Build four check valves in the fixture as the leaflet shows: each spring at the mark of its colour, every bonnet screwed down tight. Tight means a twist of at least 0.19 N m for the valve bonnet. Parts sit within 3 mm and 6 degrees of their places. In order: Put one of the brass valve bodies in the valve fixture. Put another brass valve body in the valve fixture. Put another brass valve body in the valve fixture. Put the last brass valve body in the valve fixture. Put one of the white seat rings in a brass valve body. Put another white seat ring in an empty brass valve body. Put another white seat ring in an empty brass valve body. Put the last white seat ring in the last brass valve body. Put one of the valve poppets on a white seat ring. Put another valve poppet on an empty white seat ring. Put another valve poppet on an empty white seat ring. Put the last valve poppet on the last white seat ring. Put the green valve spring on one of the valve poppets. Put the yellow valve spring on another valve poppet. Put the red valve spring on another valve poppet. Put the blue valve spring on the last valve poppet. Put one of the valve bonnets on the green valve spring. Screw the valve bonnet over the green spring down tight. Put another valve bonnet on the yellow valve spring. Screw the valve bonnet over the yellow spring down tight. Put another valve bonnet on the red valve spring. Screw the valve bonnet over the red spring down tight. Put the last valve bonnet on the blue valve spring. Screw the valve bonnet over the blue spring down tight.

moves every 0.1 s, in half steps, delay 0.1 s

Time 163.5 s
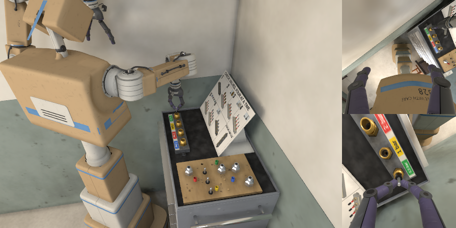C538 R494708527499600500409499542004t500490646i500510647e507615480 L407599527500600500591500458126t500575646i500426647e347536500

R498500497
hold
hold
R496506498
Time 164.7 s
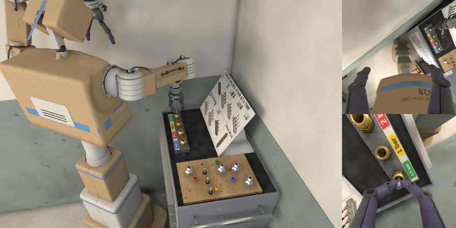C538 R494715527499600501409499542004t500490646i500510647e505620480 L407599527500600500591500458126t500575646i500426647e347536500

R496496498t500499500i500501500
Rt500497500i500503500
Rt500495500i500505500
Rt500492500i500508500
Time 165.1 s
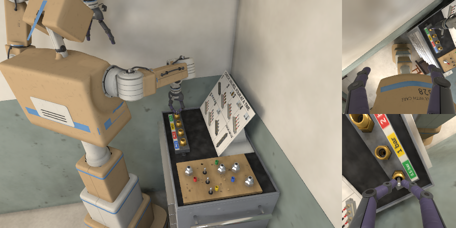C538 R494715527499600501409498542008t500487646i500512647e505620480 L407599526500600500591500458126t500575646i500426647e347536500

Rt500494500
Rt500497500i500504500
hold
R498496497
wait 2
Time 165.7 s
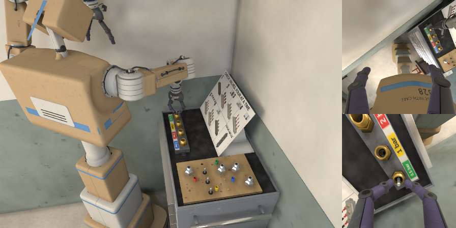C538 R494715527499600501409498542021t500481646i500519647e505620480 L407599526500600500591500458126t500575646i500426647e347536500

R496496498
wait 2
R496474495
R500456487
R511458454
R519474418
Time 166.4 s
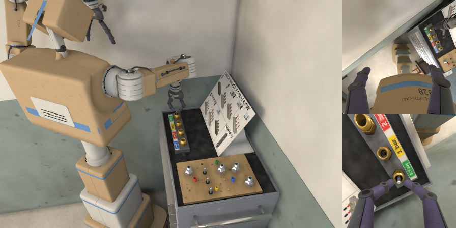C538 R494711526499600501409499542021t500481646i500519647e507617479 L407599527500600500591500458126t500575646i500426647e347536500

R527484395e562486416
R529490389e556488411
R530494386e550490406
R528496390
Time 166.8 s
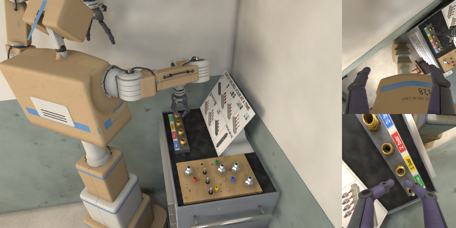C538 R500707507499600502409499542021t500481646i500519647e520614462 L407599526500600500591500458126t500575646i500426647e347536500

R528496390497500500500
R526496388
R528498390
R528500390
